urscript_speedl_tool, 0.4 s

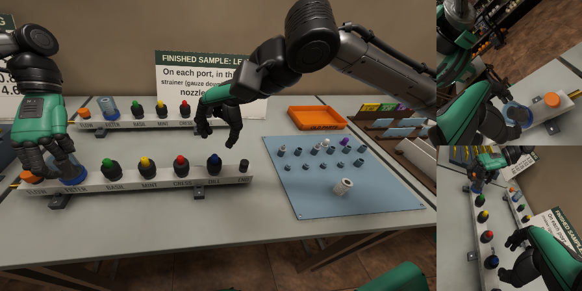R 10 232 269, 0 100 0, -81 1 59, 42, tips 15 18 124, 24 75 125, 7 75 125, -10 40 66, -21 39 59. L -327 291 241, 0 100 0, -18 0 98, 51, tips 15 -14 124, 24 -80 125, 7 -80 125, -10 -40 66, -21 -39 60. Base. Head -19 36. Camera 409, 3 69 72, 100 -5 0

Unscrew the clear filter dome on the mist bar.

speedl(in_tool([0.000, 0.000, 0.000, 0.00, 0.00, 0.00]), a=5) # right
rq_move(142) # right
set_thumb([0.000, 0.000, 0.000]) # right
set_index([0.000, 0.000, 0.000]) # right
set_middle([0.000, 0.000, 0.000]) # right
set_ring([0.000, 0.000, 0.000]) # right
set_little([0.000, 0.000, 0.000]) # right
speedl(in_tool([0.000, -0.002, 0.001, 0.00, 0.00, -0.13]), a=5) # left
rq_move(167) # left
set_thumb([0.000, -0.019, 0.000]) # left
set_index([0.000, 0.017, 0.000]) # left
set_middle([0.000, 0.017, 0.000]) # left
set_ring([0.000, 0.000, 0.000]) # left
set_little([0.000, 0.000, 0.000]) # left
set_base([0.000, 0.000, 0.000])
set_head([0.00, 0.00])
